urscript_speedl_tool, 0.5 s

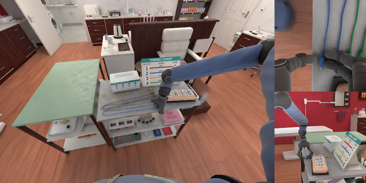R 179 739 519, -2 99 10, -17 -10 98, 18, tips 0 -20 158, 15 19 160, -15 20 160. Base. Camera 743, 0 71 70, 100 0 0

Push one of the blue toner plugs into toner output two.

speedl(in_tool([-0.001, 0.003, 0.001, 0.00, 0.00, 0.00]), a=5)
rq_move(232)
set_thumb([0.000, 0.009, -0.001])
set_index([0.000, -0.010, 0.000])
set_middle([0.000, -0.011, 0.000])
set_base([0.000, 0.000, 0.000])
